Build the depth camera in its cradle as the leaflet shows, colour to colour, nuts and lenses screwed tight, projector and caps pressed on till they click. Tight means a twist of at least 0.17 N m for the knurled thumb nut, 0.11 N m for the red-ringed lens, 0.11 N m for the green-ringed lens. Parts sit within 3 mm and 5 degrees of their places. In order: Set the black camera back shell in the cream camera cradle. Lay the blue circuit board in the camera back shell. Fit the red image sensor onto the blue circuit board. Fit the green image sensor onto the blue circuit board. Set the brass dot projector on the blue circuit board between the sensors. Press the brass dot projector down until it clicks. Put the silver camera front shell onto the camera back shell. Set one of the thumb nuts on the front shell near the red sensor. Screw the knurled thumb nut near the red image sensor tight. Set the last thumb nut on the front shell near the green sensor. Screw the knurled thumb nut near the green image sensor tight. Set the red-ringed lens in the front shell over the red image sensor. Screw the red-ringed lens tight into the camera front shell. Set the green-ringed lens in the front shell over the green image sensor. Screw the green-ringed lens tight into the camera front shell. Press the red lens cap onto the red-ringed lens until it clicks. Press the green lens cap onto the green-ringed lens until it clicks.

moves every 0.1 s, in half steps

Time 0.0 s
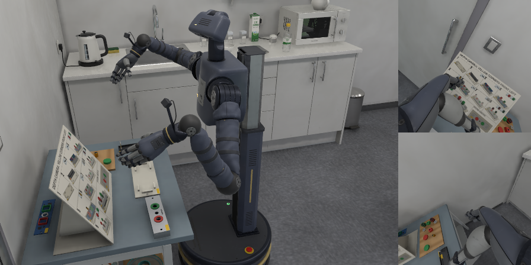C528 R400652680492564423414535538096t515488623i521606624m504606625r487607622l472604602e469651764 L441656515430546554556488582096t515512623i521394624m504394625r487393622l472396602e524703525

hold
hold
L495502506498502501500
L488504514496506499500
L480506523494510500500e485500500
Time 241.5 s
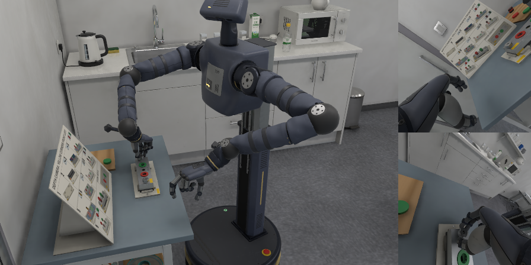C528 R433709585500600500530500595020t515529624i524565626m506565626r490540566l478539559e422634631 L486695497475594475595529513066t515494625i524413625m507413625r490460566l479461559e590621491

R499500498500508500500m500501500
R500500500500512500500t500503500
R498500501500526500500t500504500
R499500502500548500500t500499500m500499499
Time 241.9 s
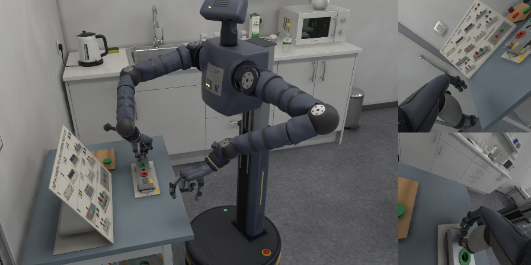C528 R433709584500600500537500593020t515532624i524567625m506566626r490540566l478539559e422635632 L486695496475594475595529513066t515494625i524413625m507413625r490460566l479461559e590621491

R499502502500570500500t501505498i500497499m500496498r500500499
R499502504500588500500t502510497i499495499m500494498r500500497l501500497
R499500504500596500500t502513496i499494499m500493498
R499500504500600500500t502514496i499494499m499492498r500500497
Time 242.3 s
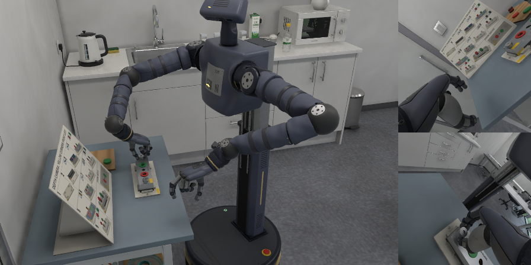C528 R433709585500600501585500552017t514533624i523565625m506565625r490540564l479539557e419638642 L486695496475594475595529513066t515494625i524413625m507413625r490460566l479461559e590621491

R501500504498600501500t502516495m499491497r500500497l501501498
R501500504498600501500t502518494i499493498m499490496r500500497l501501498
R501500504498600499500r500500497l500500498
R501500504498600499500t502518494i499492498m500490496r500500497l500500498
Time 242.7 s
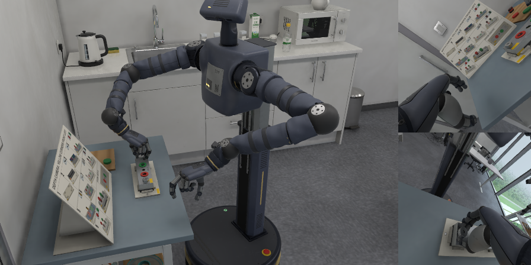C528 R433709585500600501598501481016t514534624i523564625m506565625r490540561l479540554e417640661 L486695497475594475595529513066t515494625i524413625m507413625r490460566l479461559e590621491

R502500501498600501500l500500498
R502500501498600501500e504480582
R502500501498592501500i499493498r500501498l500501498
R502500501500580500500t502516494i499494498m500491497
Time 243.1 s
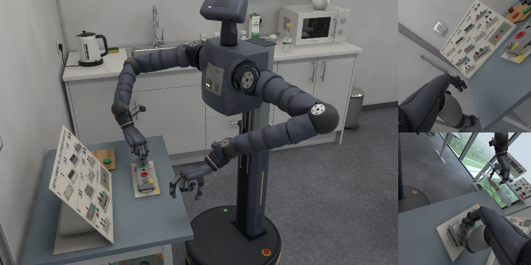C528 R433709586499600501561501421015t514534624i523564625m506565625r491540558l479540552e418637678 L486694497475593475595529513066t515494625i524413625m507413625r490460566l479461559e590621491

R502500501500570500500t503517494m500490497e505486538
R502500499498554499500r499501499l500501499
R504500499498532499500i499493498m500490496e508514519
R508498493499518498500t501512496i499496499m500493497r499502499e518554518
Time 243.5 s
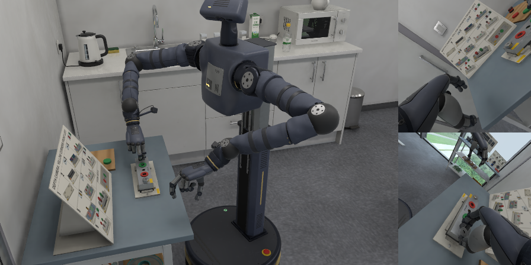C528 R433709586500600500526500403016t514534624i523564625m506565625r490541556l478542551e419636684 L486695497475594475595529513066t515494625i524413625m507413625r490460566l479461559e590621491

R507498496500516500500t501513496m499492497e539600526
R503498497498516501500t502517495e554620521
R500498500501516502500t504520494i500496499m499492497r500501500e563618514
R501498498501516502500t504521493e566608503
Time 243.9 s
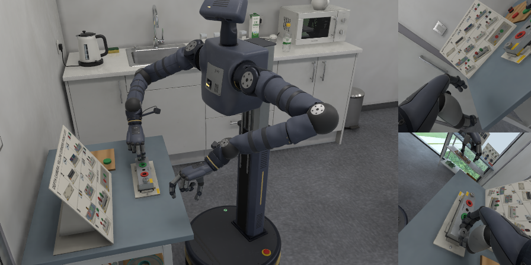C528 R434709586500600500514500401016t513533624i523563625m506564625r490542556l478542551e429658688 L485695497475594475595529513066t515494625i524413625m507413625r490460566l479461559e590621491

R499500498500518500500t504520493i499494498m500491496e565596495
R499500498500518500500e563584487
R502500499500516500500e561574482
R502500499500516500500e560564478
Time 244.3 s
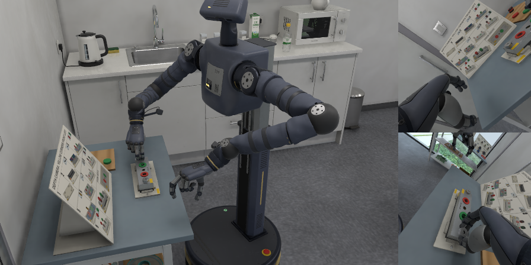C528 R434709586500600500501500400015t514533624i523563625m506564625r490543556l478542551e443676687 L486695497475594475595529513066t515494625i524413625m507413625r490460566l479461559e590621491

R501500498500518500500e561560473
R503498497501530502500e596580450
R503500497501542502500e634594424
R502500499502536499500e608566436
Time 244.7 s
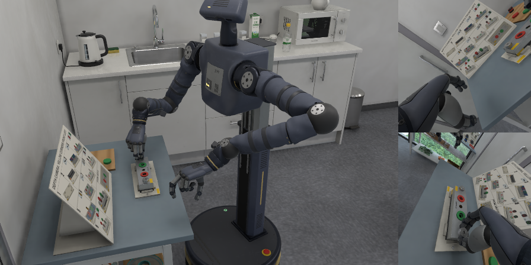C528 R434709586500600499479499402015t514533624i523563625m506564625r490543556l478542551e463693677 L485694497475594475595529513066t515494625i524413625m507413625r490460566l479461559e590621491

R502500499
Rt502517494i499494498
R500500500t502518494
Rt502516495m500492497
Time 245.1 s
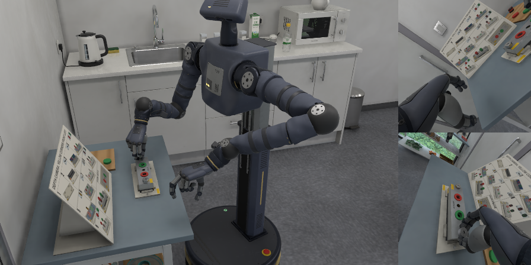C528 R434709586500600500472500404015t514533624i523563625m506564625r490543556l478542551e468696674 L486695497475594475595529513066t515494625i524413625m507413625r490460566l479461559e590621491

Rt501507498i500497499m500496499e507504494
R502500499500498500500t500499500i500501500m500501500e514506490
R500500500500496500500t500498500i500502500m500502500e513506488
R500500500500494500500t500497500i500503500m500503500e509506489
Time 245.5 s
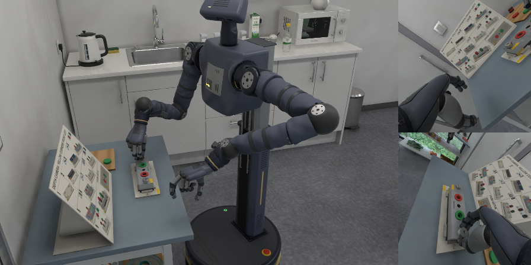C528 R434709586500600500474500403019t514531624i523565625m506566625r490543556l478542551e470697672 L486695497475594475595529513066t515494625i524413625m507413625r490460566l479461559e590621491

R500500500500478500500t500497500i500503500m500503500e491498497
R498500501500456500500
R496500501500432500500t501496500i500500501m500500499r500499502l500499503
R498500501499410498500m500499500r500498506
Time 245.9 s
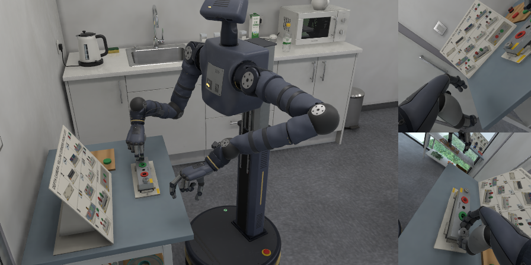C528 R434709586499600500504500400025t514528624i523568625m506568625r490543557l478542551e464694672 L486695497475593475595529513066t515494625i524413625m507413625r490460566l479461559e590621491

R498500501499400498500i500500501r500499505l501498506e413454489
R496500501500396500500i500501500l500499504
R496498501500396500500r500500502l500500503
R499498498499396498500r500500502l500500502e428446447
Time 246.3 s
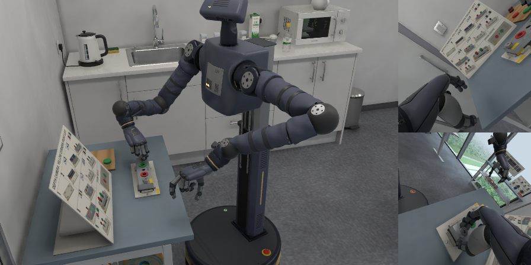C528 R433709586499600500572501430027t515526624i524568626m506568625r490541562l478540557e447684667 L486695497475594475595529513066t515494625i524413625m507413625r490460566l479461559e590621491

R499498496499396498500r500500502e417426452
R497498497500398500500r500500502e413406453
R498500499500398500500r500500502l501500501e423400446
R498500501502398499500e439400435
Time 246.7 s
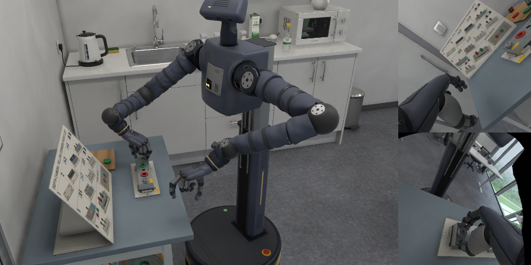C528 R433709585499600499600501500027t515526624i524568626m506568625r490541564l478540558e430666656 L485695497475594475595529513066t515494625i524413625m507413625r490460566l479461559e590621491

R499500498502398499500r500499501e453400428
R501498496500398500500r500499501l500499501e467402424
R501500498500398500500e480406427
R500500500500398500500e491414430
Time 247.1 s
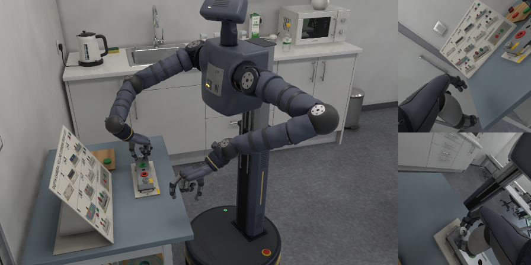C528 R433709584499600500573501569027t515526624i524568626m506568625r490540566l479539559e422645640 L486695496475594475595529513066t515494625i524413625m507413625r490460566l479461559e590621491

R500500500502412499500e501438448
R502500499502434499500e504456463
R502500499502462499500m501501500
R500500500500484500500e501486489
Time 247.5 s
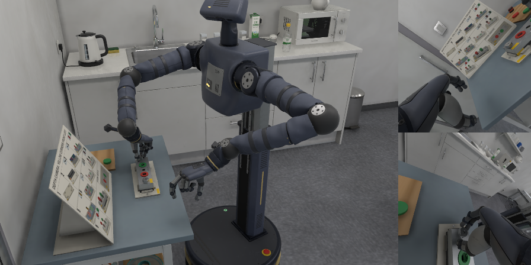C528 R433709584500600500530500595027t515526624i524568626m506568625r490540566l479539560e422635631 L486695496475594475595529513066t515494625i524413625m507413625r490460566l479461559e590621491

hold
hold
R501500502500502500500t500502500i500497500m500497500
R501500502500504500500t500505500i500494500m500495500
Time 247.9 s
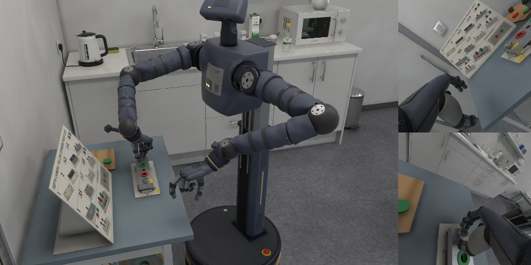C528 R433709584500600500529500596027t515526624i524568626m507568625r490540566l479539560e422634631 L486695497475594475595529513066t515494625i524413625m507413625r490460566l479461559e590621491

R500500500500504500500m500495500
R500500500500506500500t500504500i500494500m500499500
R500500500500508500500t500504500i500499499
R500500500500516500500
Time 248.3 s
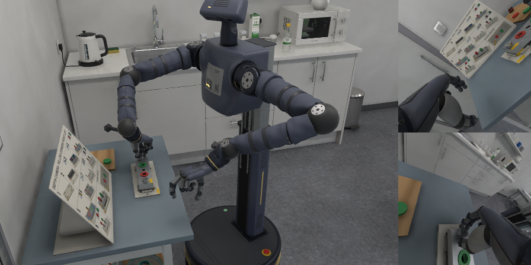C528 R433709585500600500533500594018t515531624i524563626m507566626r490540566l479539560e422635632 L486695497475594475595529513066t515494625i524413625m507413625r490460566l479461559e590621491

R500500500500536500500t501503499i499496499m499496499
R498500501500558500500t502510496i499491498m499492497r500500498l500501498
R499500502499582498500t502516494i498488497m499488496r500500497l501500497
R499500502498600499500t502514495i499490497m500491496l501501497
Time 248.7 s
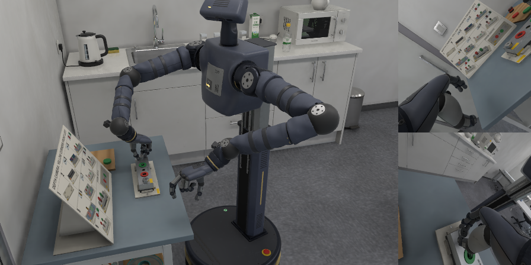C528 R433709585500600500568500573015t515533624i524561625m506564625r490540564l479539558e421637637 L486695497475594475595529513066t515494625i524413625m507413625r490460566l479461559e590621491

R499500502498608501500t502516495i498490497m500491496r500500497l501501497
R499500502500610500500t503518494i498489497m500490496r500500497
R499500502500610500500l500500498
R499500502498610501500t503519493i498489496r500500497l500500498
